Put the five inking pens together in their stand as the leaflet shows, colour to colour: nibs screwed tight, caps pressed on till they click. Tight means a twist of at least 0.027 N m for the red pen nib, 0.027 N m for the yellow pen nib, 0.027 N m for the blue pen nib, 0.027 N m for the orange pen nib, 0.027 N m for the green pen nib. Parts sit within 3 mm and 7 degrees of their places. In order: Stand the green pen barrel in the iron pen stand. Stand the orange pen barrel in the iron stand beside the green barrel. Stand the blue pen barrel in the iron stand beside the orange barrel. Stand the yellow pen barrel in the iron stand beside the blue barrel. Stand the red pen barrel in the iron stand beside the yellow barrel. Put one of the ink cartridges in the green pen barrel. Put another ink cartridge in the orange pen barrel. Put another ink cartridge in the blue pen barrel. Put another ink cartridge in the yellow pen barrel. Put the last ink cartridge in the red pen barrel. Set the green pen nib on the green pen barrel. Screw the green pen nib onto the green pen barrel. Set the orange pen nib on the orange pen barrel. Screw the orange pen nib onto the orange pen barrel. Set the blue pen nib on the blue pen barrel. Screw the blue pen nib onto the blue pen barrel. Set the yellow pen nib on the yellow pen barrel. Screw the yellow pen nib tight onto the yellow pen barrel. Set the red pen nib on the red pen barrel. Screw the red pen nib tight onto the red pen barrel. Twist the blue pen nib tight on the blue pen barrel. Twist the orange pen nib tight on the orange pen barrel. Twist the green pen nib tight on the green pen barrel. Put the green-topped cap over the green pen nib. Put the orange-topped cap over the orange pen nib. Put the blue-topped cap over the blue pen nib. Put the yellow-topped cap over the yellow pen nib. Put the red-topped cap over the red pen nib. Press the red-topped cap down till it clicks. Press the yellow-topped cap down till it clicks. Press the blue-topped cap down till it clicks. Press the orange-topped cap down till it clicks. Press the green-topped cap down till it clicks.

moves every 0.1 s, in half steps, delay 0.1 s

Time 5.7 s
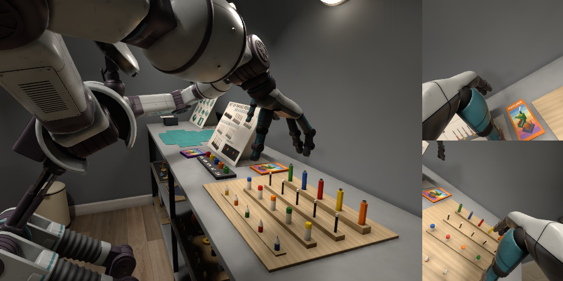C514 R543548413500600500593500537119t521486652i530630654m506630655e446477315 L556547541500600500407499463119t522514652i530370654m506370654e456535610

hold
Li499500500m500502500
Li497500500m500524498
Li495500500m500553482
Li494500499m502566454
Li495500499m503547449
Lm502520465
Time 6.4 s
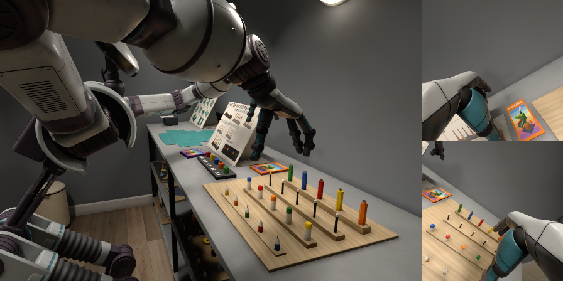C514 R543548413500600500593500537119t521486652i530630654m506630655e446477315 L556547542500600500407499463089t522514652i524373654m507436622e456535610

Lm501505486
Lm500502492
Lm500500494
hold
L500500498t500498501i499503500
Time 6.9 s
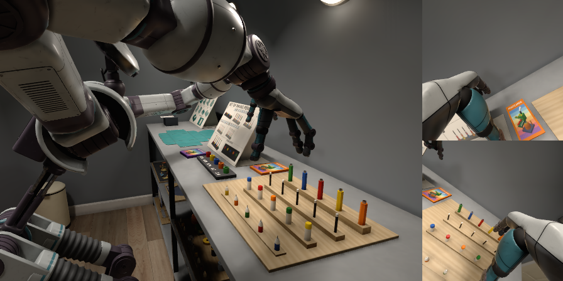C514 R543548413500600500593500537119t521486652i530630654m506630655e446477315 L556547542500600500407499463083t522514652i522376654m508446594e456535610

L504500488t500495501i499506500
L505500480t500491501i500508499
L507500475t500489501i500505498
L507500479t500489501
L504500486t500493499i500504499
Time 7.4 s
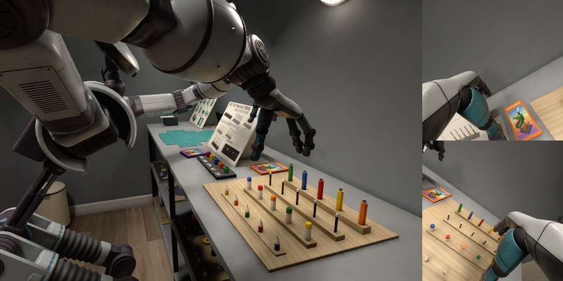C514 R543548413500600500593500537119t521486652i530630654m506630655e446476315 L557547538499600500407499463065t522502655i522388655m508445593e459534607

Lt500495498i500507500
Lt500494499i500510500
Lt500492500i500511500
Lt500490500i500511500
Lt499489500i500511500
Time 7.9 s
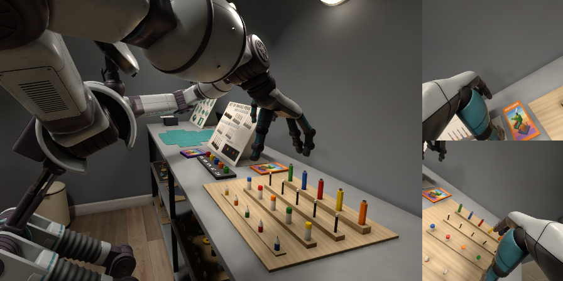C514 R543548413500600500593500537119t521486652i530630654m506630655e446477315 L557547537500600500407499463048t522491653i522400654m508445593e459534607

R500496500 L500496500t500489500i501511500
R500488500e503502494 L500486500t500489500i501511500e505510491
R498474500e506498489 L500472500t500490500i500504500e510514485
R498462500e506490487 L498462498t500490500i500504500e509506481
R500452500e506482489 L498452498t500495500i500500501e509494479
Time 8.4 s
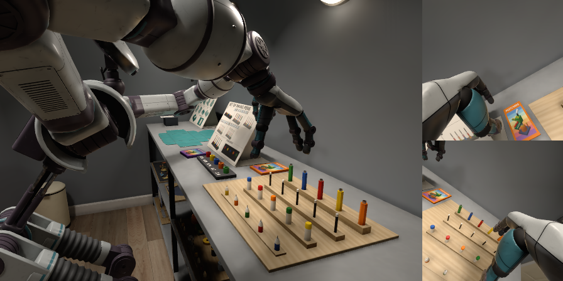C514 R543544413500600500593500537119t521486652i530630654m506630655e447476313 L557543537500600499407500463025t521475653i522414654m508446593e461536605

R500446500500500498500e505478491 L498446500t500494499i501510499m500500498e511488479
R500448500e503474492 L500448500t500501500i500501500m501500500e509482481
R500452500e505474493 L500454500t500498500i500501500m500500501e504478484
R500456500e507472495 L502456500502500498500t500496499i500504499m500500501e502474486
R502456500e507470495 L502456500t502482496i503518495m500500496e502472488
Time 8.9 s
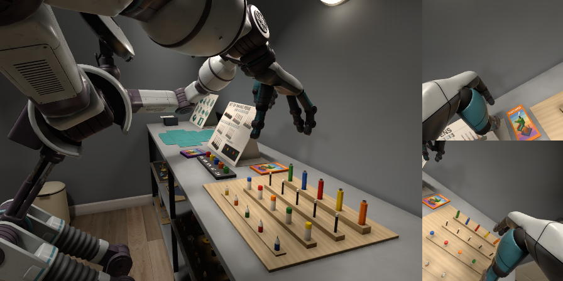C514 R543531413500600500593499537119t521486652i530630654m506630655e448470311 L557530537500600499407500463018t521470653i523417655m509446593e462531600

R500456500e507470495 L500454500t503473492i505527491m500501496e504472486
R500454500e507470495 L500452500t500503502i499492502m500500501e502470486
R500452500e505468495 L500452498e502468486
R500454500e505468495 L500454500e502468488
R500456500e505470495 L500456500t499506501e500470488
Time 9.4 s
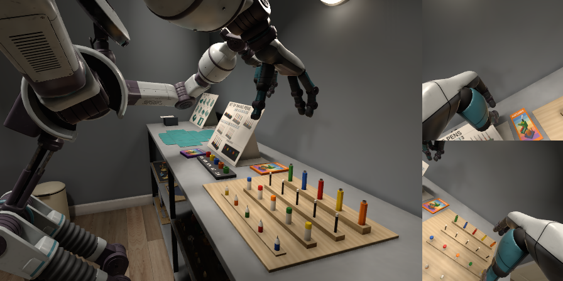C514 R543520413500600500593499537119t521486652i530630654m506630655e449462310 L557518536500600500407500464010t522464653i524420655m509446593e463523597

R500454500e505470495 L500456500e500470486
R500454500e507468495 L500454500e500468486
R500452500e507468495 L500452500e500468484
R500454500e509468495 L500454500e500470482
R502458500e509470495 L500462500e498476482
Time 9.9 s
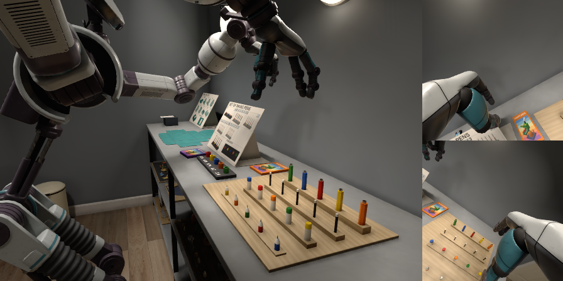C514 R543508413500600500593499537119t521486652i530630654m506630655e451454309 L557507537500600500407500463015t521467653i523417655m509446593e463515593

R502470500e511474495 L500472500e494482481
R502484500500500502500e513488496 L502488500500500502500e498498482
R502498500e510502497 L502500502e502510484
Re506508499 Le503516490
hold
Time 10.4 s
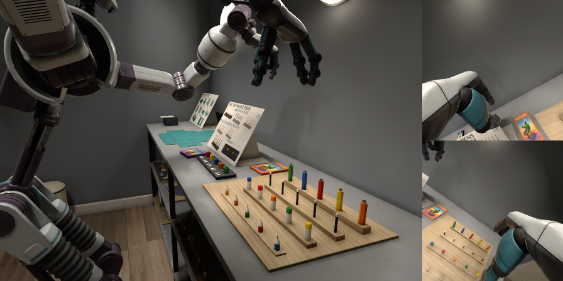C514 R543504413499600500593501537119t521486652i530630654m506630655e453451308 L557503537499600500407499464015t521467653i523417655m509446593e463516589

R498494502
hold
hold
B499499500
B498496500
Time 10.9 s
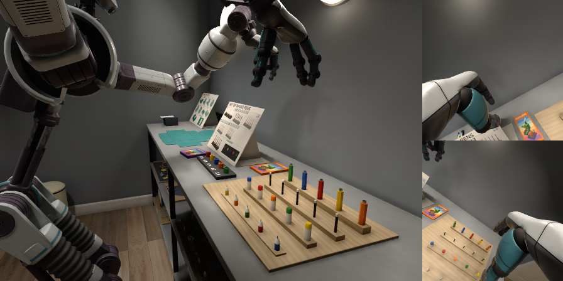C514 R543503413500600500593500537119t521486652i530630654m506630655e453451308 L557502537500600500407500463015t521467653i523417655m509446593e463515589

B495491500
B492487500
B489482500
L499496494 B487478500
B484474500
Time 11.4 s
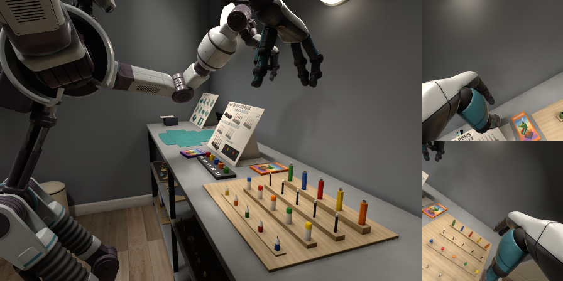C514 R542503407499600500593501537119t521486652i530630654m506630655e452451300 L556502530500600500407500464015t521467653i523417655m509446593e462515581

B482471500
B481468500
B479466500
B478463500
B476461500
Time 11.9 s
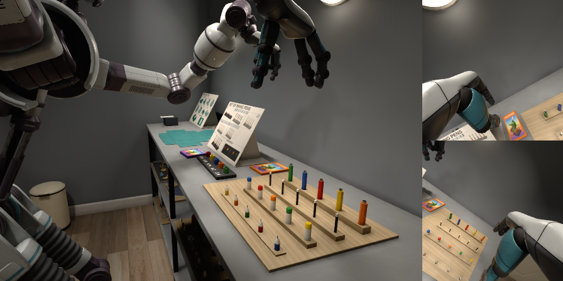C514 R539503389499600500593500537119t521486652i530630654m506630655e449451281 L553502512500600500407500464015t521467653i523417655m509446593e458515562

B476460500
B475459500
B475459500
B475459500
B476460500
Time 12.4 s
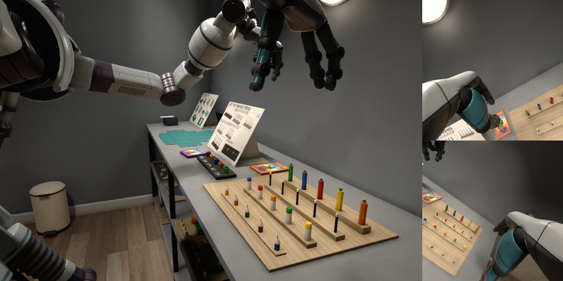C514 R535503365500600500593500537119t521486652i530630654m506630655e445451257 L550502489500600500407500463015t521467653i523417655m509446593e454515538

B476460500
B477462500
B478464500
B480467500
B482470500
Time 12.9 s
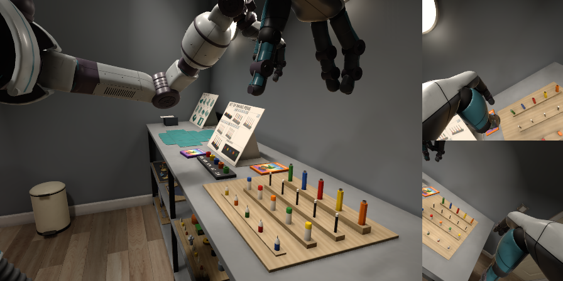C514 R531503342500600500593500537119t521486652i530630654m506630655e441451236 L546502466500600500407500464015t521467653i523417655m509446593e451515517

B484473500
B486477500
B489481500
B491486500
B494490500
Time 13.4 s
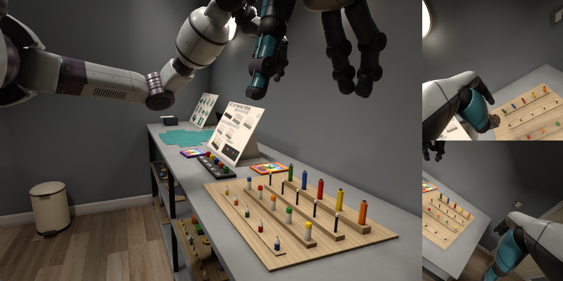C514 R529503328500600500593500537119t521486652i530630654m506630655e439451223 L544502452500600500407500463015t521467653i523417655m509446593e449515504

B496494500
hold
hold
hold
L507514509500498500500e492492513
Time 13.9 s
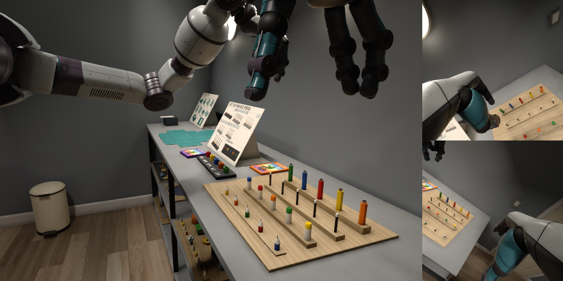C514 R529503326500600500593500537119t521486652i530630654m506630655e439451221 L543502450500600500407500463015t521467653i523417655m509446593e449515502

L514528516500494500500e485486522
L526552532500488500500e481500522
L535570541500484498500e482522512
L542590550500482500500e483538504
L545592553500482498500e486540500
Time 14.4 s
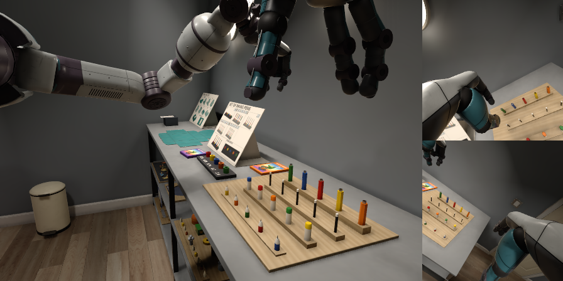C514 R528503326500600500593500537119t521486652i530630654m506630655e439451221 L549514457500600500410500456015t521467653i523417655m509446593e445517506

L545592553500482498500e486538498
L543594552500482498500e488538496
L543592552500482498500e493534495
L544594550502482498500
L544594550502482498500
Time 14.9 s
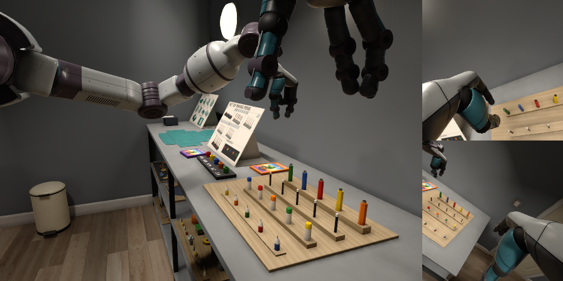C514 R528503326500600500593500537119t521486652i530630654m506630655e439451221 L560537470500600500418500442015t521467653i523417655m509446593e443526504

L542594548503482496500
L540596546501482496500
L535598541500482498500
L528584534502484498500
L519572521502486498500
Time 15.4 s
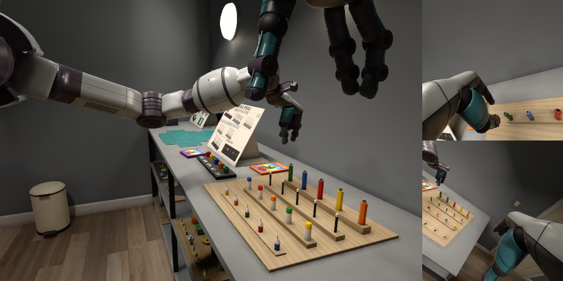C514 R529503327500600500593500537119t521486652i530630654m506630655e439451221 L570561482500600500429500430015t521467653i523417655m509446593e444534499

L513548510502490498500
L505532505500492498500
L502518502
L500512500
L500504500
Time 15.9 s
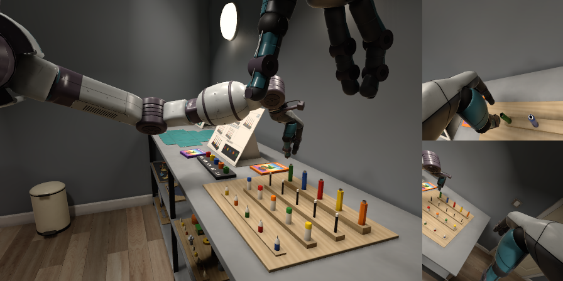C514 R529503326500600500593500537119t521486652i530630654m506630655e439451221 L572571484501600501434501425015t521467653i523417655m509446593e444538496

hold
hold
hold
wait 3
L503512496
L503526494
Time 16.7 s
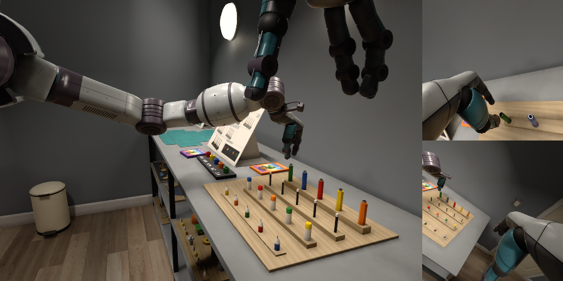C514 R528503327500600500593500537119t521486652i530630654m506630655e439451221 L572572484501600501434501425015t521467653i523417655m509446593e444538496

L501544496502500500500
L500552500
L500554500
L500546500
L500534500
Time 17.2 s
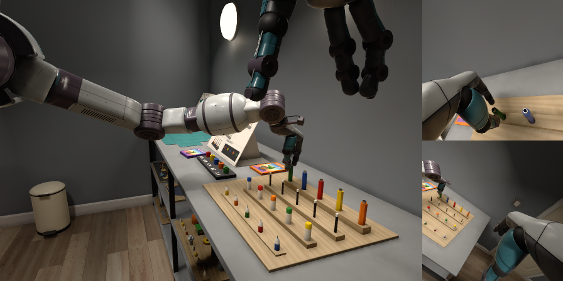C514 R529503327500600500593500537119t521486652i530630654m506630655e439451221 L573583483501600502434502425015t521467653i523417655m509446593e443543494

L498528500
L500514500
hold
hold
L500500500
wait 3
Lt500495500i500504500
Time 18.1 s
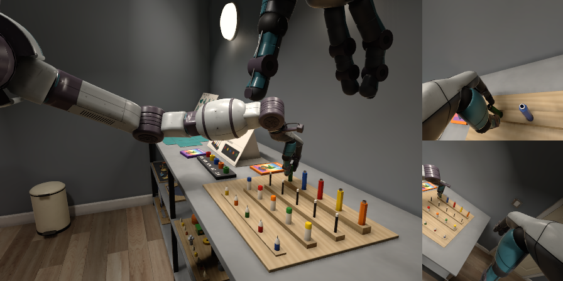C514 R529503326500600500593500537119t521486652i530630654m506630655e439451221 L572587483501600502434502425015t521467653i523417655m509446593e442545493

Lt500494500i500505500
Lt500494500i500506500
Lt500495500i501506500
Lt500495500i501506500
Lt500495500i501506500
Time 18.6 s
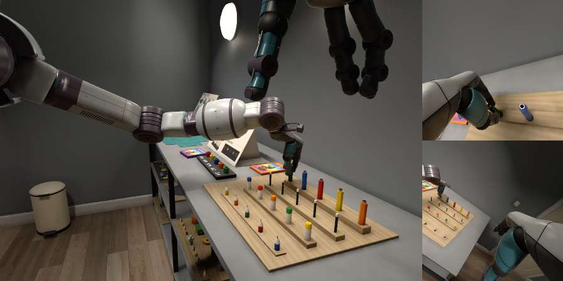C514 R529503326500600500593500537119t521486652i530630654m506630655e439451221 L572587483501600502434502425003t521459654i524426655m509446593e442545493

Lt500498500
Lt501495498i501505498m500500499
Lt501490496i501510496m500501496
Lt502485495i502513495
L500492500m500500496
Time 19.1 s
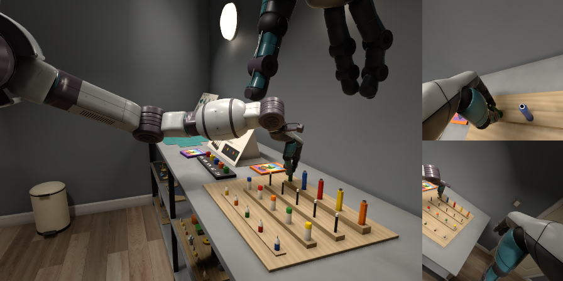C514 R529503326500600500593500537119t521486652i530630654m506630655e439451221 L572587483501600502434502425000t521457653i524428655m509446590e442545493

L500476500m500500496
L494460503m500500496
L485448510m500500496e493480523
L461450521e472486541
L434458538m500500496e448496559
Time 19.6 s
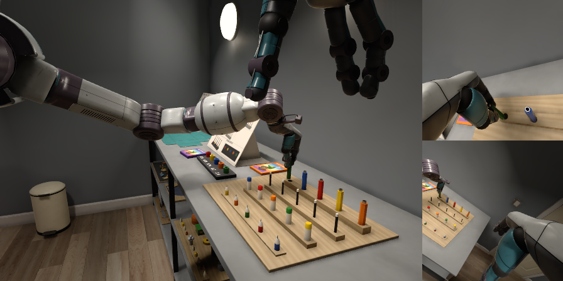C514 R529503326500600500593500537119t521486652i530630654m506630655e439451221 L569577485502600502434502425000t521457653i524428655m509446584e440541498

L410472550e426506569
L402478555m500500497e416508571
L400480555m500499498e412504567
L400488555e409504564
L402486555e407500562
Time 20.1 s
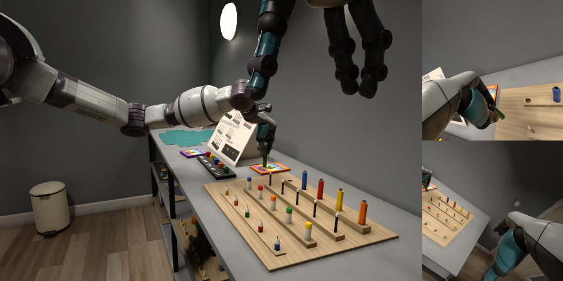C514 R528503327500600500593500537119t521486652i530630654m506630655e439451221 L546571498502600502434503425000t521457653i524428655m509445580e420543515

L400490555e405496558
L400494555e402492555
L401496557
L410504550
L428506541
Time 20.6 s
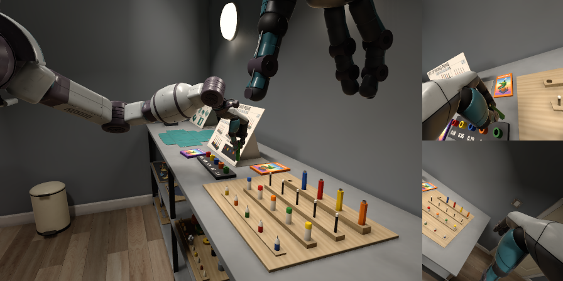C514 R528503327500600500593500537119t521486652i530630654m506630655e439452221 L521570512502600502434503425000t521457653i524428655m509445580e395541528

L450514528
L472520516
L489518507
L498516502
hold
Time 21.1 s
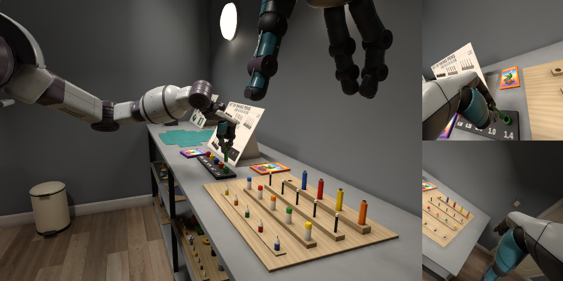C514 R529503326500600500593500537119t521486652i530630654m506630655e439451221 L514574516501600502434502425000t521457653i524428655m509445580e387541530

L500504500
hold
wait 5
L500500498502496498500
L499504494505488495500
L497508492505486495500
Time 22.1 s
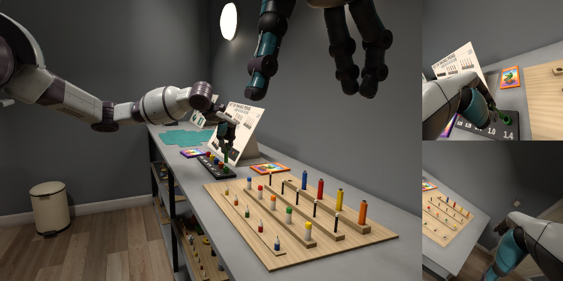C514 R528503327500600500593500537119t521486652i530630654m506630655e439451221 L514574515502600503436504423000t521457653i524428655m509445580e387542530

L499512494
L500512498
L500514500
L500512502
L500512500
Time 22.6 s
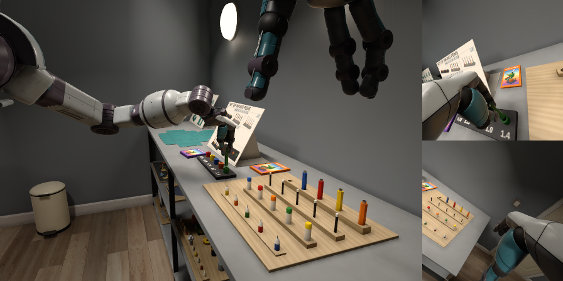C514 R529503327500600500593500537119t521486652i530630654m506630655e439451221 L514577515503600504439505421000t521457653i524428655m509445580e387544529

L500512500e498498502
L500514500
L500512502
L500512500
L500512500
